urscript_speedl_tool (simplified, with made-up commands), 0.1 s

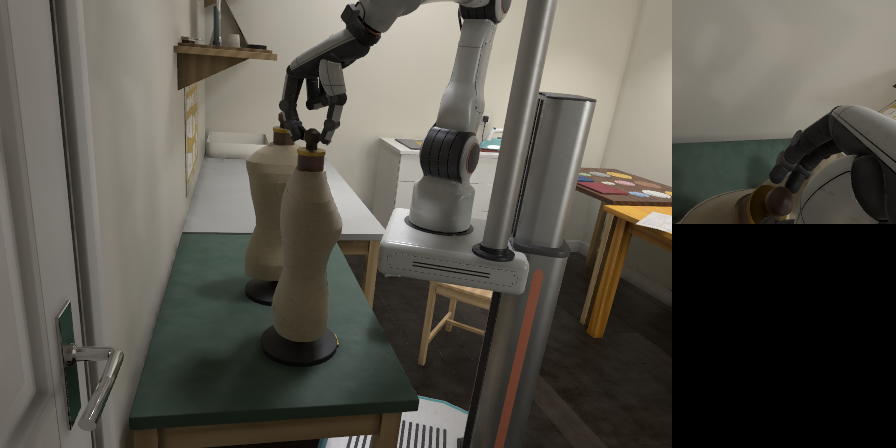R -34 140 952, 1 100 1, -85 1 53, 38, tips 21 37 176, 34 96 178, 8 97 178, -14 57 87, -31 57 77. Base. Camera 608, 3 32 95, 100 -8 0

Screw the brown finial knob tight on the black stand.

speedl(in_tool([0.002, -0.003, -0.002, -0.08, 0.01, -1.87]), a=5)
rq_move(184)
set_thumb([0.000, 0.000, 0.000])
set_index([0.000, 0.000, 0.000])
set_middle([0.000, -0.011, 0.000])
set_ring([0.000, -0.005, 0.025])
set_little([0.000, 0.000, 0.000])
set_base([0.000, 0.000, 0.00])
